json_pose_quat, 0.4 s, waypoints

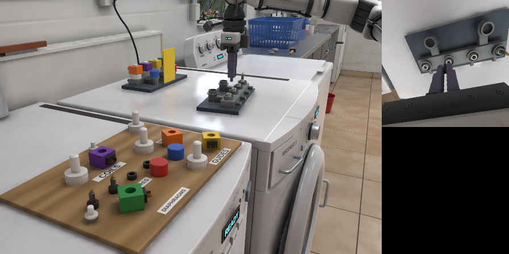R 697 -237 100, -1 0 -100, 13 -99 0, 7. Base. Camera 342 712 317, 43 -83 -36, -89 -46 0
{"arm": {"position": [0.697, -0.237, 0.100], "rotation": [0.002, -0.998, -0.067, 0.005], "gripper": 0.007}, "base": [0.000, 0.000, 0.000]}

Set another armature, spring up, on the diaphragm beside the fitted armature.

{"arm": {"position": [0.699, -0.306, 0.094], "rotation": [0.000, -0.998, -0.067, 0.004], "gripper": 0.000}}
